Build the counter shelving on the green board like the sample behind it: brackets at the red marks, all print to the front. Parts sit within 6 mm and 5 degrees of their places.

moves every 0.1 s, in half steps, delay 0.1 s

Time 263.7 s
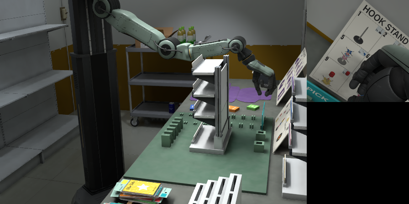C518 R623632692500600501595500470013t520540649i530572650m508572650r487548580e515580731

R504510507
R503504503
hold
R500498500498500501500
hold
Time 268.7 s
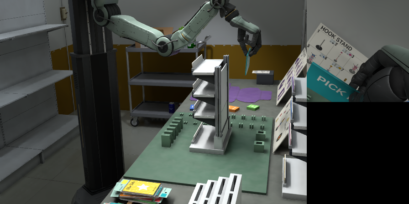C518 R595574665501600500595499470000t520547648i531565650m508565649r487551567e512572710

R431442449
R430446447501500502500
R432452449
R436456454
R444464459
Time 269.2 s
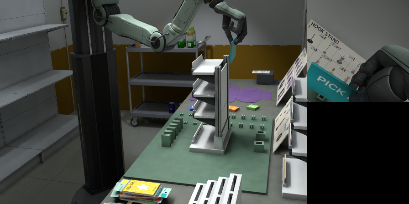C518 R576560652500600500595500470000t520547648i531565650m508565649r487551567e504565698

R453470465
R464482474
R473496482
R484506489
R494512496
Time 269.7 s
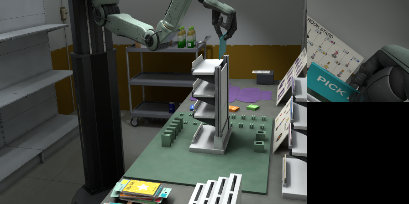C518 R567556645500600500595500470000t520547648i531565650m508565649r487551567e499563692

hold
R503504501
hold
hold
R498508501501502496500
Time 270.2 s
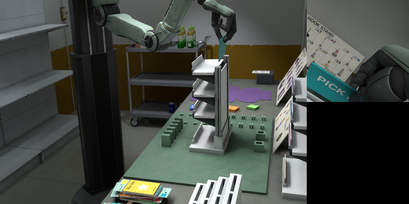C518 R567558645500600500595500470000t520547648i531565650m508565649r487551567e499564693

R498518501499504492500t503514495r500501500
R500520500500504494500
R500518500
R500518500499500498500
R500518500
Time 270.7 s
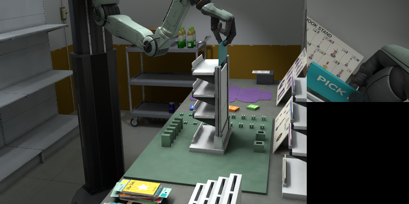C518 R567563645504600500594496467000t520547648i531565650m508565649r487552567e497571694

R500516500
R500514500
R498510501
hold
R500498500
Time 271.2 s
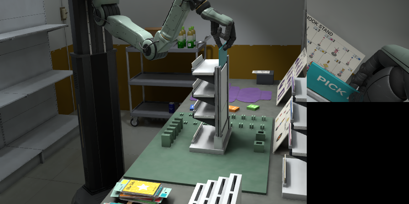C518 R567566645505600500594496467000t520547648i531565650m508565649r487552567e497574694

hold
R500500500
R498508501
R498514501501500497500
R498514501501500496500
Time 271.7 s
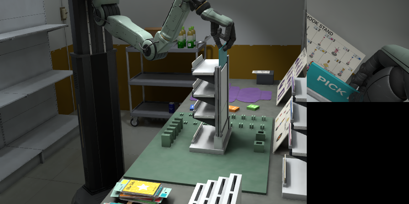C518 R567568645505600500594495468000t520547648i531565650m508565649r487552567e496575695

R498512501
hold
R500500500
hold
hold
R500500500t501507498i499496499m500497499
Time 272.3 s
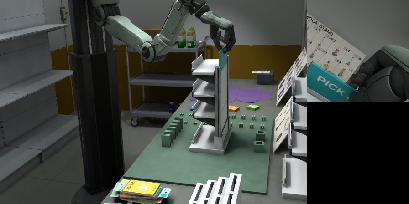C518 R567569645506600500594494468000t520547648i531565650m508565649r487552567e495577695

Rt499500500i500499500m500499500
Rt500499500i500501500m500501500
hold
Rt500500499i500501500m500501500
Rt500499500i500501500m500502500
Rt500495500i500506500m500506500r500500501
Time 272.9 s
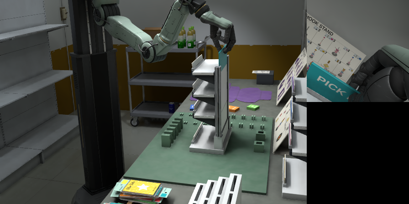C518 R567569645506600500594494467003t520545648i531566650m509567650r487552567e495577695

Rt500494500i500506500r500498505
Rt500496500r500497508
Rr500497508
R500486500r500499506
R500460500r500500504
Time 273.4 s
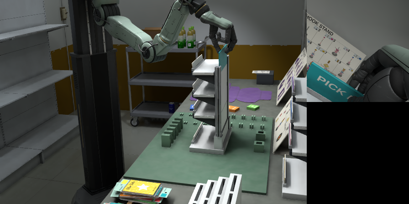C518 R567569645506600500594494467014t520539648i531572650m509573650r487548576e496576695

R497442503498498494500t500497500i500504499m500504500
R490440508496500489500t500493500i500507499m500507500r500500502
R478458516494500483500t500490500i500510500m500510500r500500501
R465488528493500479500t500489500i500511500m500511500
R455512536492500477500t500489500i500511500m500511500
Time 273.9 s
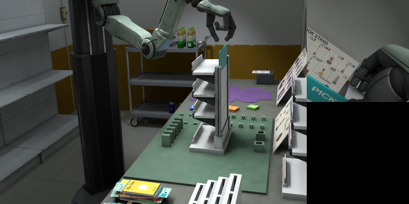C518 R564556647517599496593483468031t520531648i531581650m509581650r487548580e493578693

R450520540491500473500t500489500i500511500m500511500
R446522545492500471500t500489500i500511500m500511500
R440524547492498471500t500489500i500511500m500511500
R444530546491498472500t500489500i500511500m500510500
R451536542491500472500t500491500i500509500m500508500
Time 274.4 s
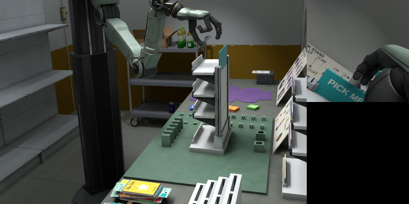C518 R550561659542590487585456471066t519514648i531599650m509599650r487548580e477604702

R454538540493498473500
R458540537493498473500
R465546533491500473500
R471550528491500473500
R475552527491498473500
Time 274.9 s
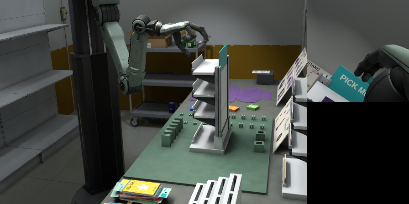C518 R540571669564574479570432477079t519507648i531606650m509605650r487548580e459627722

R479556526491498473500
R482560521492500475500
R485558518492500477500
R489552516495500478500
R493540511497500484500
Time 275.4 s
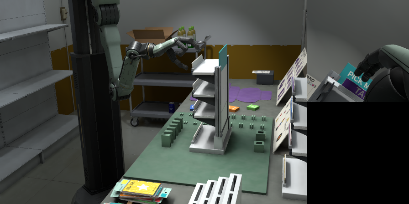C518 R535586675580554474552416484079t519507648i531606650m509605650r487548580e443638749

R496528506497500491500
R497516503498500494500
hold
hold
hold
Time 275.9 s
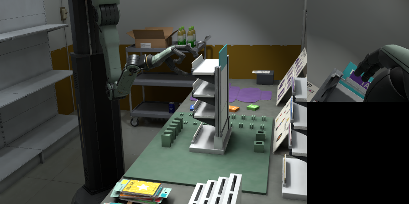C518 R535590676584548473545412485079t519507648i531606650m509605650r487548580e441639755

R509500497
R516500492
R516500492
R513500496
hold
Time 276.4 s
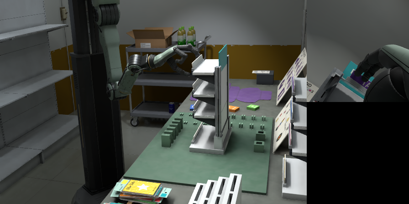C518 R538590675583548473546412485079t519507648i531606650m509605650r487548580e442639753

hold
hold
R500500500
hold
hold
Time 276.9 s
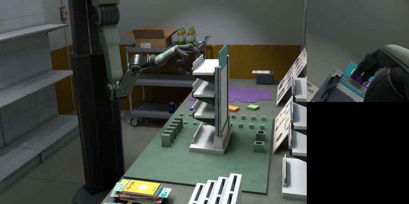C518 R538590675583548473546412485079t519507648i531606650m509605650r487548580e442639753

hold
hold
hold
hold
hold
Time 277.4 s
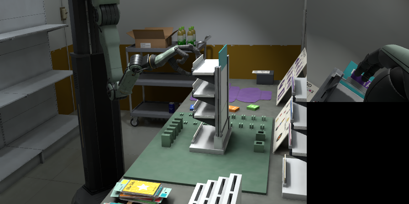C518 R538590675583548473546412485079t519507648i531606650m509605650r487548580e442639753

R498500501
hold
hold
hold
hold
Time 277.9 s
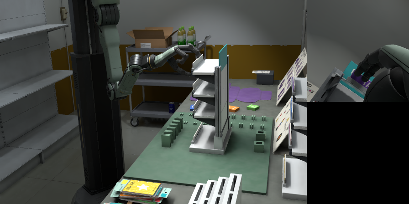C518 R538591675583548473546412485079t519507648i531606650m509605650r487548580e442639753

hold
hold
hold
hold
R498500501
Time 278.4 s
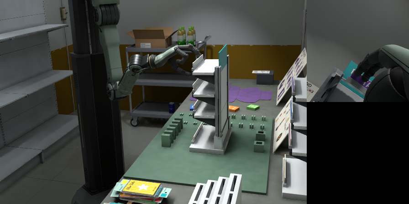C518 R538591675583548473546412485079t519507648i531606650m509605650r487548580e442639753

hold
R498500501
hold
R498500501
R496500501
hold
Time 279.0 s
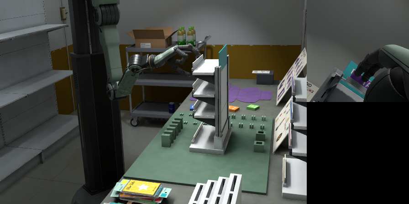C518 R537591675583548473546412485079t519507648i531606650m509605650r487548580e442639753

R496498501
R494500502
hold
hold
hold
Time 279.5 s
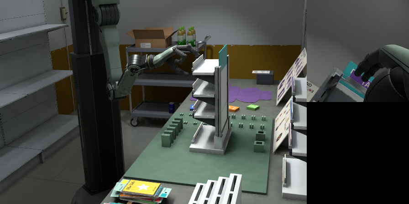C518 R536591675583548473546412485079t519507648i531606650m509605650r487548580e441639754

hold
R496500501
R480500504
R464504506
R467516502
R482530502
R499548498
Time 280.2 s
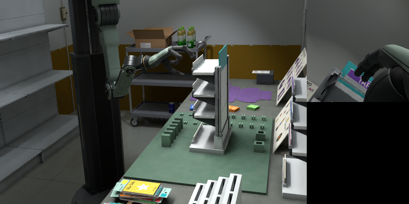C518 R530593676583548473545412485079t519507648i531606650m509605650r487548580e438640758

R514562497501498502500
R518560498
R514552497
R510542499
R508534499
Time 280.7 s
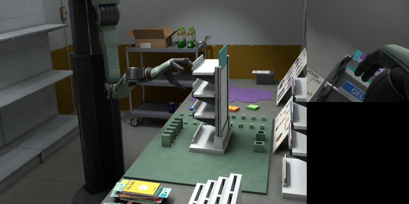C518 R533609676583548473546412485079t519507648i531606650m509605650r487548580e436640763

R508524499
R506514498
R502508499
hold
hold
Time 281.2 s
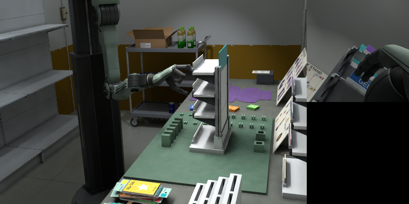C518 R535613675583548473546413485079t519507648i531606650m509605650r487548580e436640764

hold
R507498496
R516498492
R516498492
R511500496
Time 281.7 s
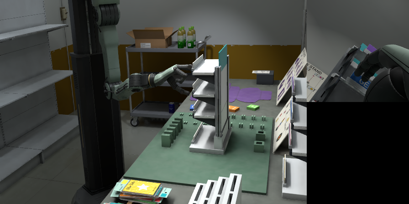C518 R537613674583549473546413485079t519507648i531606650m509605650r487548580e437640762

R506500500
hold
hold
hold
hold
